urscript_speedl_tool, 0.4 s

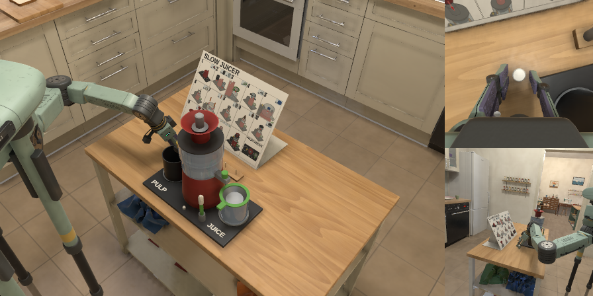R -177 1072 1129, 35 91 23, 54 0 -84, 40. Base. Camera 1100, 0 70 72, 100 1 0

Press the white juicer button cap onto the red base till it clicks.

speedl(in_tool([-0.001, 0.000, 0.000, 0.02, 0.01, 0.01]), a=5)
rq_move(222)
set_base([0.000, 0.000, 0.000])
